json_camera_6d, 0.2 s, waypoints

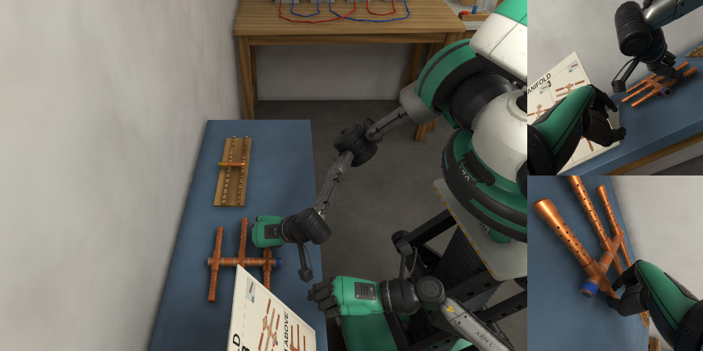R 10 175 998, 4 26 97, -100 2 3, 3, tips 14 34 125, 16 60 126, 7 45 63, -10 42 56, -22 41 51. L 124 269 815, -51 52 69, 86 40 33, 20, tips 15 -22 124, 15 -71 126, 6 -43 74, -10 -40 66, -22 -39 60. Base. Camera 837, -3 -72 -69
{"right": {"position": [0.010, 0.175, 0.998], "rotation": [0.010, 0.966, -0.257, -0.999, 0.018, 0.032], "gripper": 0.003, "thumb": [0.014, 0.034, 0.125], "index": [0.016, 0.060, 0.126], "middle": [0.007, 0.045, 0.063], "ring": [-0.010, 0.042, 0.056], "little": [-0.022, 0.041, 0.051]}, "left": {"position": [0.124, 0.269, 0.815], "rotation": [0.097, -0.757, 0.647, 0.856, 0.395, 0.334], "gripper": 0.020, "thumb": [0.015, -0.022, 0.124], "index": [0.015, -0.071, 0.126], "middle": [0.006, -0.043, 0.074], "ring": [-0.010, -0.040, 0.066], "little": [-0.022, -0.039, 0.060]}, "base": [0.000, 0.000, 0.000]}

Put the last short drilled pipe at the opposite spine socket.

{"right": {"position": [0.009, 0.176, 0.997], "rotation": [0.009, 0.966, -0.257, -0.999, 0.018, 0.031], "gripper": 0.000, "thumb": [0.017, 0.049, 0.120], "index": [0.018, 0.045, 0.121], "middle": [0.007, 0.045, 0.062], "ring": [-0.010, 0.043, 0.055], "little": [-0.021, 0.041, 0.052]}, "left": {"position": [0.124, 0.269, 0.815], "rotation": [0.098, -0.756, 0.647, 0.856, 0.395, 0.333], "gripper": 0.020, "thumb": [0.015, -0.022, 0.124], "index": [0.016, -0.071, 0.125], "middle": [0.006, -0.043, 0.075], "ring": [-0.010, -0.040, 0.065], "little": [-0.021, -0.038, 0.060]}, "base": [0.000, 0.000, 0.000]}
